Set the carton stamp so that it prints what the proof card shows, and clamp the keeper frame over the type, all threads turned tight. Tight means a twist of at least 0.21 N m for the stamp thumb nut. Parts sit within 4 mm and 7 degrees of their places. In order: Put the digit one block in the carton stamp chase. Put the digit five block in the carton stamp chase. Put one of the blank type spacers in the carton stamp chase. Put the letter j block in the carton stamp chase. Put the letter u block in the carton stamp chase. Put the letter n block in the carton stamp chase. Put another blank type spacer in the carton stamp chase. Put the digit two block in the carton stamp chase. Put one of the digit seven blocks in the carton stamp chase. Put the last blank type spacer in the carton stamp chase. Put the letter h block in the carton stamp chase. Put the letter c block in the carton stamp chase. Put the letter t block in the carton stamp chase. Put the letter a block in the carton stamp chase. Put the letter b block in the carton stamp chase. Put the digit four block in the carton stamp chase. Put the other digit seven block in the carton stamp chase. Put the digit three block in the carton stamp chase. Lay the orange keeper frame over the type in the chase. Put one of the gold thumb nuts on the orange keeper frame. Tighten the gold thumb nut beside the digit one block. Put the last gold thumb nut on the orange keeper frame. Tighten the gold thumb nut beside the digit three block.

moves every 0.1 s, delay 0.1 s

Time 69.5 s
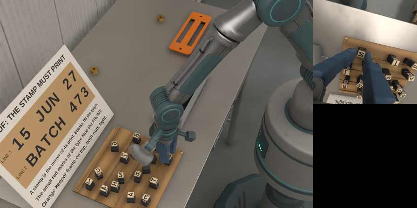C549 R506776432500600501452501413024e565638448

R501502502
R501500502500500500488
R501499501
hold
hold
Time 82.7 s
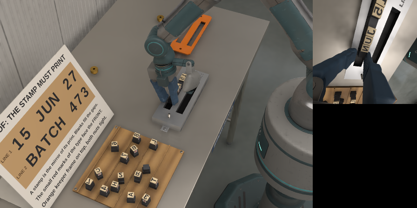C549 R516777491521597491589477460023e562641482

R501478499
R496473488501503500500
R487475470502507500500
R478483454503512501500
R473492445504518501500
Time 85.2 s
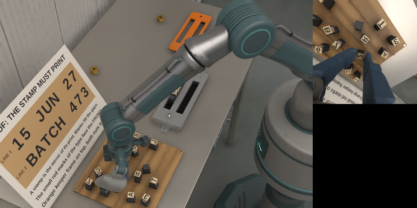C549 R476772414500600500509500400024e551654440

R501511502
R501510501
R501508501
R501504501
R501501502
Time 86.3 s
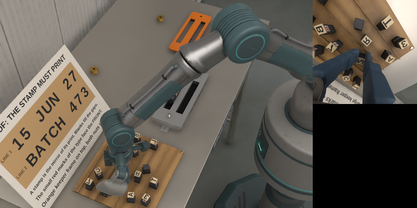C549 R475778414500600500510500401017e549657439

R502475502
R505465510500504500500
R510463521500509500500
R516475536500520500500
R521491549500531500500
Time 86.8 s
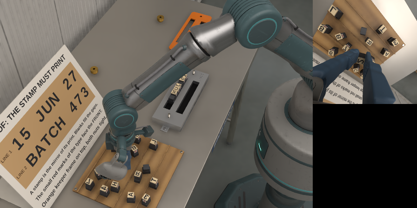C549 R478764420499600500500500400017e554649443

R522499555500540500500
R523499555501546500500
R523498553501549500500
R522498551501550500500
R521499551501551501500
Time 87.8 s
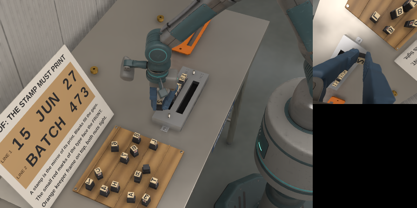C549 R503763479498600500403498522017e572632472

R514508533501519500500
R509515522501512500500
R505517511
R502513503501501500500
R501506499
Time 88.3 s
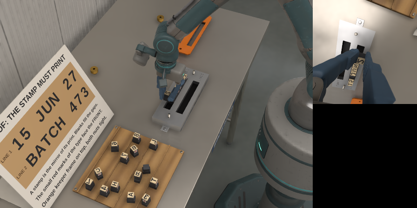C549 R507770490498600501409498542017e570634477

R501501499
R501499500500500500500
hold
R501499500
R505501499
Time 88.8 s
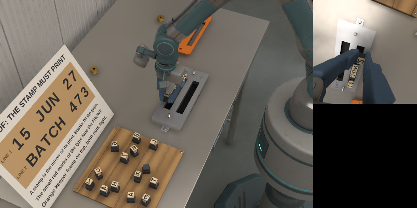C549 R507771490498600501409498542017e570634477

R508503499
R507503500500500501500
R503503500
R501503500
R500504499
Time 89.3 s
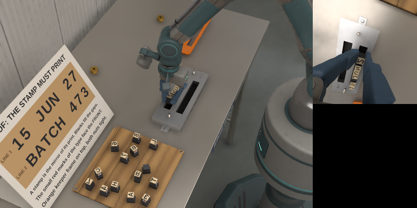C549 R509773490498600501409497542017e570634477

R501505500
R501506500
R501506501
R501505501
R501502500
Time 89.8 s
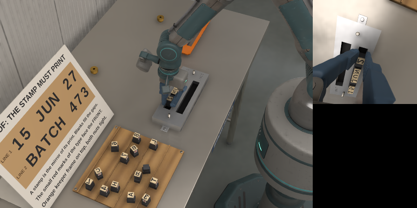C549 R509776490498600501409497542017e567636478

hold
hold
R501499500
R501499500500500500510
R501499500500500500507
hold
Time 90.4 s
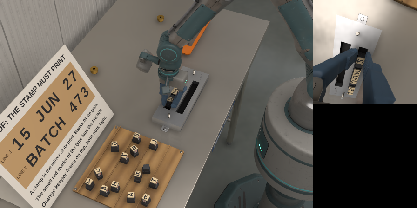C549 R509777490498600501409497542026e567636478

hold
hold
R500497500
R500494500
R500485499
R499476496
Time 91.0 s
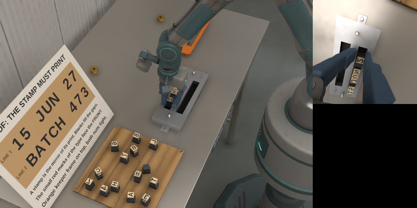C549 R509775490498600501409498542024e569635477

R490473483
R480478468
R472487456500500499500
R469495450
R468499448
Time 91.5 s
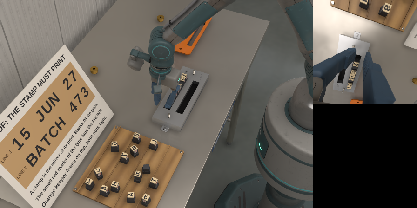C549 R499765475498600501409498542024e567635468

R468499448499500500500
R468499449499500499500
R469499450
R471499453
R474500458
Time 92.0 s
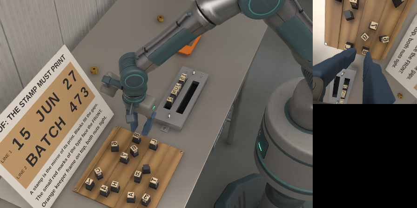C549 R483765450500600502409499542024e558642458

R479505467498500500500
R485510476
R491512487
R497512495
R500507500
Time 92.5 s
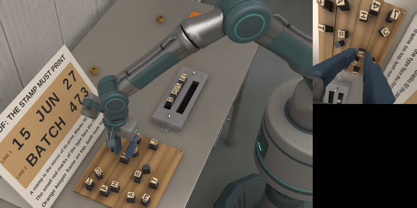C549 R472770434501600501409501542024e549653450

hold
hold
hold
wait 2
R502498502
hold
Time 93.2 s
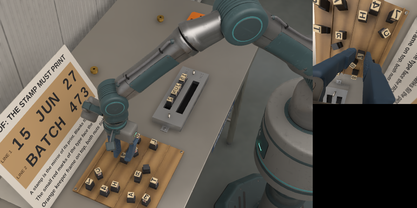C549 R472771434500600500409500542024e549653450

hold
hold
R501504501
R501510501
R501512501
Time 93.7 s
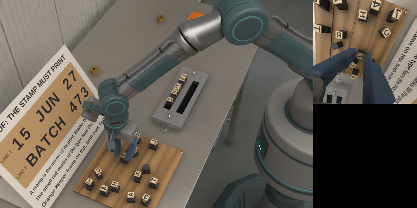C549 R472772434500600500409500542024e549653450

R501510500
R502507500
R503505500
hold
R502500501500500500488
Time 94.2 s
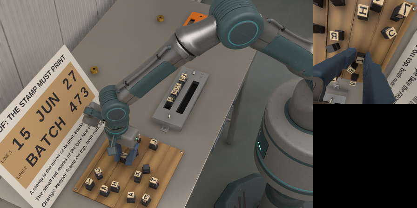C549 R472778434500600500409500542024e547656449

hold
R501499501
hold
R501497501
R501487501
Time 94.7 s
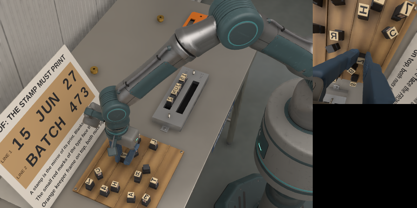C549 R472778434501600500409500542017e547656449

R502475502
R508465510
R514463521
R523475536
R530491548500500500500
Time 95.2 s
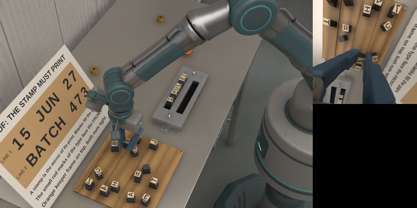C549 R476764440500600500409500542017e554647453

R532499553
R533499553501500500500
R533498552
R533498551501500501500
R530499548
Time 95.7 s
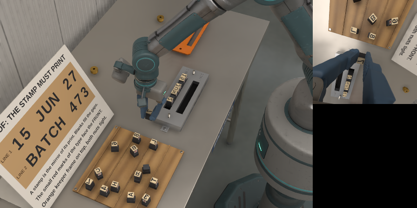C549 R494763468499600500409499542017e565636465

R527501543
R521507533
R514514522
R507517511
R503514504
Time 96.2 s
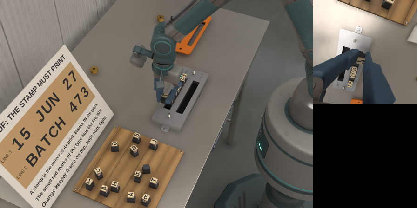C549 R505767486498600500409499542017e571633475

R502507500
hold
hold
R500499500
R501499500
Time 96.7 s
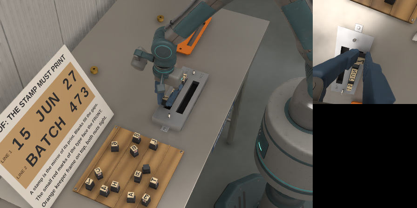C549 R505770486498600500409498542017e569634475

R505501500
R508502500501500499500
R507503500
R503503500
R501503500
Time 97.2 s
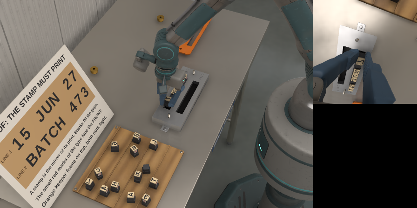C549 R508772486499600501409499542017e569634475

R501503500
R501505499
R501506499
R501506500
R501505500
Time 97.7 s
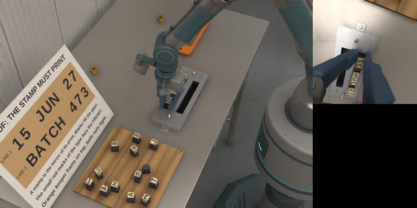C549 R507776486500600501409499542017e566636476

R501503500
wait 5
R501499499
hold
hold
hold
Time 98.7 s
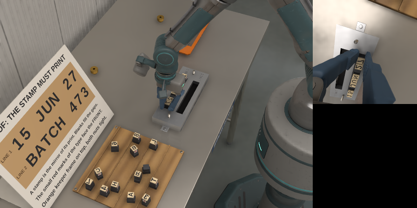C549 R508777486500600501409499542017e566637476

R500499500500500500510
R500499500500500500507
hold
hold
R501498500
R500496500
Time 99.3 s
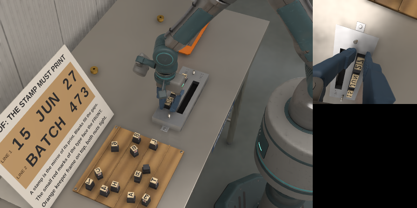C549 R507777486500600501409499542024e565637476

R500490500
R501481499
R499476490500499500500
R494475475500496501500
R488481460500492503500
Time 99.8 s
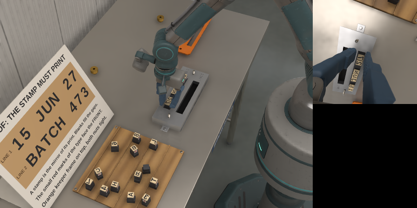C549 R506769483499600501409499541024e571633472

R485490450499488504500
R485498445499485505500
R485500444500483506500
R485499444500482507500
R484499445500482507500
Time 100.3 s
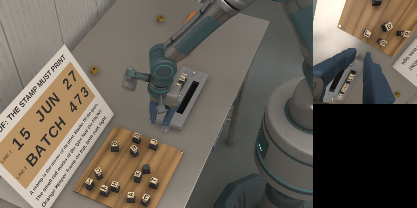C549 R499765458492600501402492520024e571633462

R485499448500484506500
R487499453500487505500
R489502461500490504500
R492508470500494503500
R495512481500496502500
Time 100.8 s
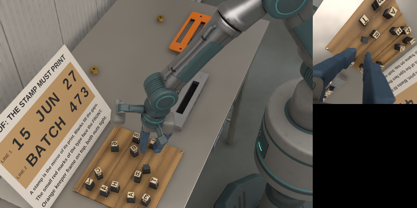C549 R491766432482598499402482493024e569636451

R498513492
R500509498
hold
R501499501
hold
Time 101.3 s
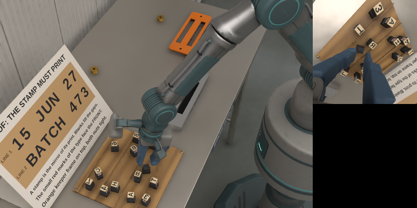C549 R489771427481598499402481489024e565639447

hold
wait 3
R501499502
hold
hold
hold
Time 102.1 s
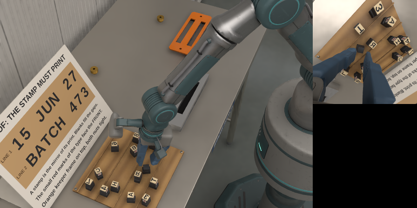C549 R489771427481598499403481489024e565639447

R502504500
R502509500
R501511501
R501510501
R501507501
